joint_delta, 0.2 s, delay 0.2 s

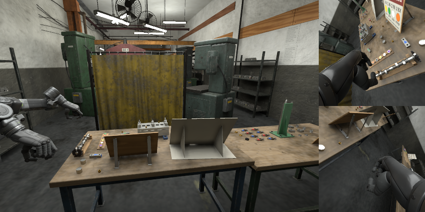R joints 94 64 -78 135 62 -92 61, 402 -247 233, 0 -18 -98, 100 4 0, 11, tips 17 29 106, 17 66 108, 6 43 74, -10 40 66, -21 39 60. L joints 65 62 -45 135 56 -103 54, 400 274 227, 0 17 -99, -100 -1 0, 11, tips 18 -28 106, 18 -66 108, 6 -43 74, -10 -40 66, -22 -40 59. Torso joints 290. Base. Camera 714 -867 590, 25 93 -26, 96 -26 -1

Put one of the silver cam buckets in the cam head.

R499505500501501503497501t500500500i500500500m500500500r500500500l500500500 L503495498502499495503500t500500500i500500500m500500500r500500500l500500500 B520551435
